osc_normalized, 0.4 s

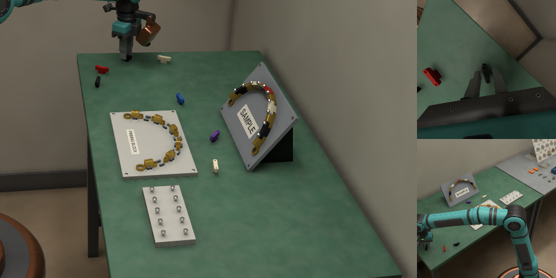R 435 599 25, 0 0 -100, 35 94 0, 26. Camera 738 -1436 1027, 0 84 -54, 99 6 9

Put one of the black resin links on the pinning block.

[-0.003, -0.003, -0.009, 0.000, 0.000, 0.000, 0.52]
